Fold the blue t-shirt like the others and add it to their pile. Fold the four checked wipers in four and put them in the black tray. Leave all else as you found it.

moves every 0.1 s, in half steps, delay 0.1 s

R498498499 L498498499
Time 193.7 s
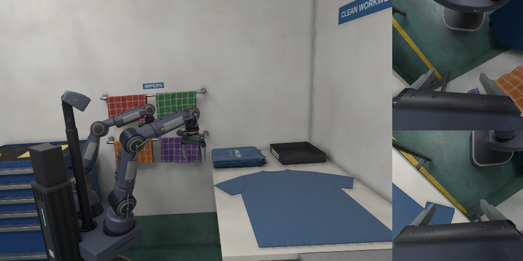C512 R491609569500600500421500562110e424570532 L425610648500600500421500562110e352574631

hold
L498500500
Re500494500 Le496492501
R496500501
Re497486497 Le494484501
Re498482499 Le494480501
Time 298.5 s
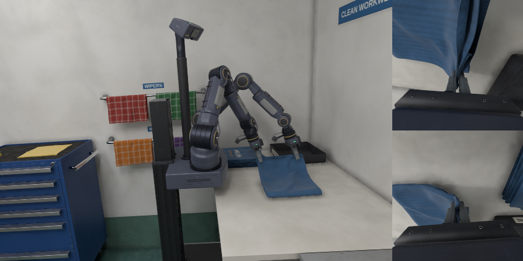C512 R583628605528596494502506600008e528505590 L634627603529595493502506600006e564516628

R499448480502500500500 L497444482504500501500
R500446475502500500500 L497444482
R498450476502500500500 L497450482504500499500
R498468486 L499468490
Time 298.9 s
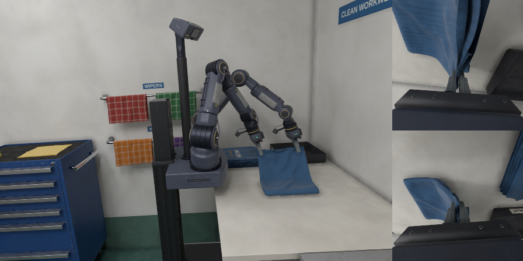C512 R583617600528596495502504600008e523498579 L634616599529596495502504600006e559512626

hold
L498498500
R498500500
hold
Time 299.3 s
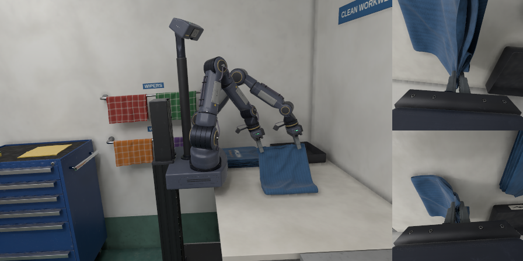C512 R583615599528596495502504600008e523498578 L634613598529596496502503600006e558512626

hold
hold
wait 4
R498474490504498499500 L498474492502496500500
R495452481506496500500 L498450484504494499500
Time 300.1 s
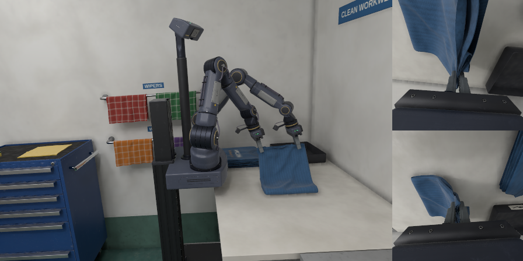C512 R583613599529596496501503600008e522497576 L634611598529596497501503600006e557511626

R494440477506496500500 L495438481504494499500
R495442479504496499500 L494440485504496501500
R495442481504494499500 L497440488506496500500
R495442481506494500500 L496438491506494499500
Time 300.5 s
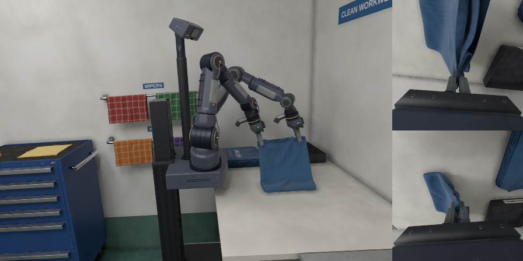C512 R583600594529596502497499600008e517492561 L634599594529596501498499600006e553508624

R495440481506496500500 L494438493506494499500
R494440483504496499500 L495440495506494500500
R494442485504494499500 L494440500504492501500
R496440485506492500500 L495438503506490499500
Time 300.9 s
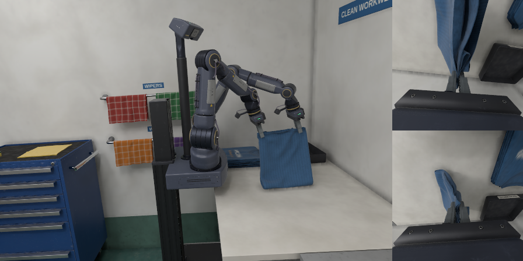C512 R582588590529596507494495600008e512490546 L633586593529596506493495600006e549506623

R497440486506488500500 L493440506506490499500
R495442489506486499500 L491442506506488500500
R493440489508488498500 L492440510506486500500
R493440489506488500500 L491438513508486500500
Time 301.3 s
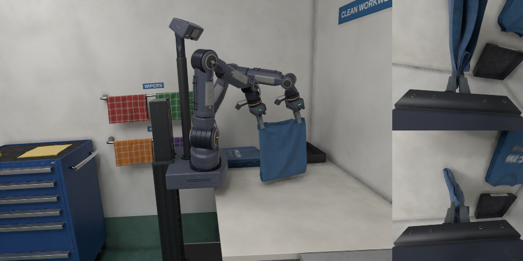C512 R581577587528595513486491599008e509490536 L632574594528595512485492599006e546504622

R494440491506486500500 L490440517508486500500
R496442493506486500500 L490444517506488500500
R497464497 L493464512504492499500
hold
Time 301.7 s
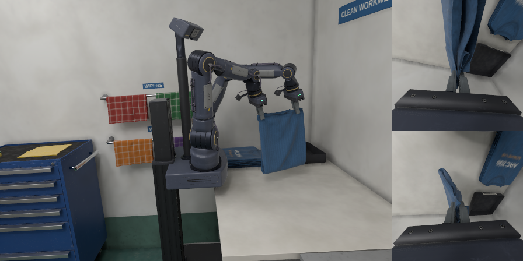C512 R581564585527594520477486596008e505492525 L630562597527594520476487596006e544504621

hold
hold
R496498501
R496498501502498500500
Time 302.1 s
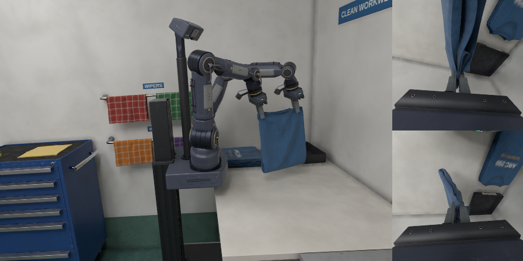C512 R581564585527594520477486596008e505492525 L630562598527594520476487596006e544504621

hold
L497498503
hold
hold
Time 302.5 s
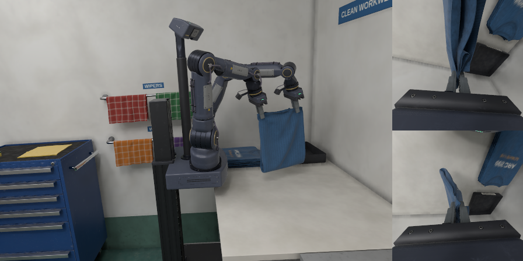C512 R581564585526594521476485596008e505492525 L630562598527594520476487596006e544504621

hold
hold
hold
hold
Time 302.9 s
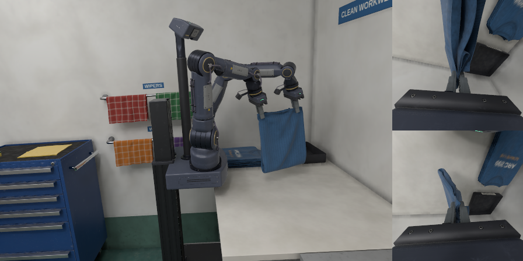C512 R581564585526594521476485596008e505492525 L630562598527594520476487596006e544503622

hold
B493505508
B481514523
B469521536
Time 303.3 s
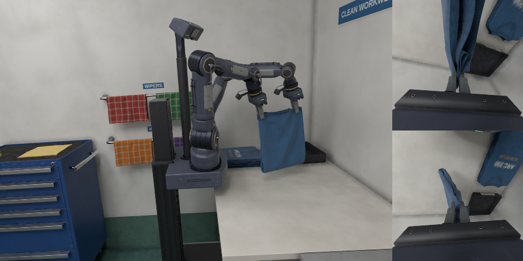C512 R578564589525594522474484595008e504492528 L627563603526594521473486595006e540503626

B464525542
B466523539
B477516527
hold
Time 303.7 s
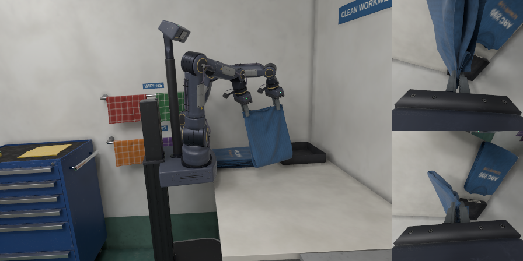C512 R564564609524594524464486592008e499492537 L611561628525594523464487592006e526503638

hold
hold
hold
hold
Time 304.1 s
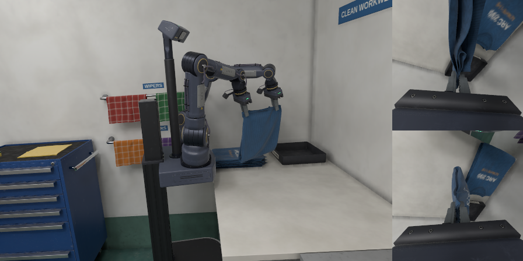C512 R565564609523594525463485592008e498492539 L612562628524594524463486592006e523504640

hold
hold
hold
hold
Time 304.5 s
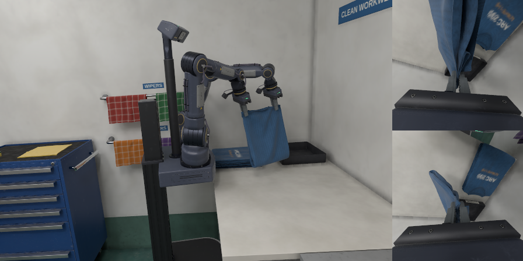C512 R564564609523594525463485592008e498492539 L611562629524594523463487592006e523503640

hold
hold
hold
hold
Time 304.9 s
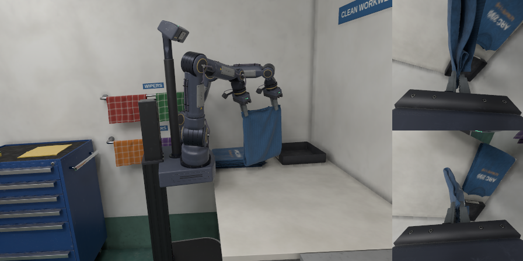C512 R564564609523594525463485592008e498492539 L611562629524594523463487592006e523503640

hold
hold
hold
hold
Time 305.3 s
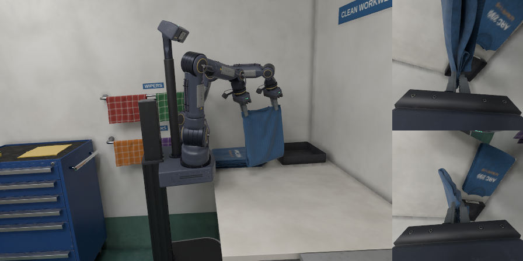C512 R564564609523594525463485592008e498492539 L611562629524594523463487592006e523503640

hold
hold
hold
hold
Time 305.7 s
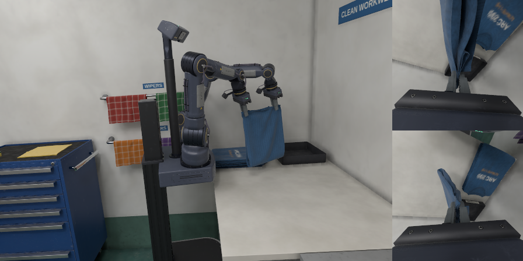C512 R564564609523594525463485592008e498492539 L611562629524594523463487592006e523503640

hold
hold
hold
hold
